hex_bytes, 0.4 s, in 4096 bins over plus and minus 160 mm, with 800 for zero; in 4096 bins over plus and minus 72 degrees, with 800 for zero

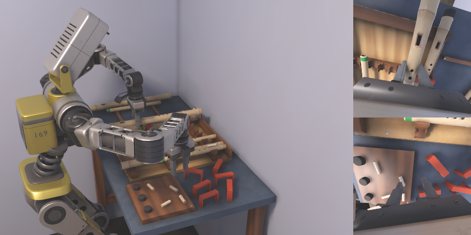R 10 897 1317, 1 100 0, 78 0 63, 49. L -184 872 1665, -1 100 0, -37 -1 93, 29. Base. Camera 988, 0 45 89, 100 0 0

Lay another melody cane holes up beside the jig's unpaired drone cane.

7746529187FC80B78F8E07E937985C80A7FF7EFD37800800800
